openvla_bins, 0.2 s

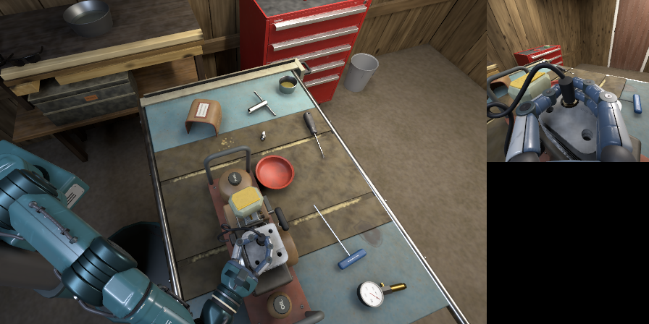R 41 179 577, 53 -71 46, 85 49 -22, 11, tips 0 -13 122, 10 11 123, -10 13 123. Camera 797, 0 -52 -86

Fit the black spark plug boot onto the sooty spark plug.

129 125 123 128 128 128 0 128 128 128 128 128 128 128 128 128
